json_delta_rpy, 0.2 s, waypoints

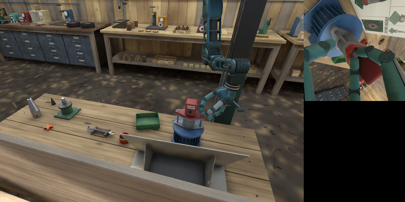R 16 415 205, 59 35 -72, 62 36 69, 33, tips 0 -46 152, 12 7 152, -13 7 152. Base. Camera 50 1076 692, 27 -78 -56, -95 -32 -1

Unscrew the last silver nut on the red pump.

{"arm": {"position": {"x": 2.0, "y": -2.9, "z": -0.1}, "rotation": {"roll": -0.2, "pitch": -0.5, "yaw": 18.5}, "grip": 0.12, "thumb": {"thumb_x": 0.0, "thumb_y": 0.1, "thumb_z": 0.0}, "index": {"index_x": -5.6, "index_y": -3.2, "index_z": -2.9}, "middle": {"middle_x": 3.5, "middle_y": -1.7, "middle_z": -1.4}}, "base": {"forward": 0.2, "left": 0.0, "turn_left": 0.0}}
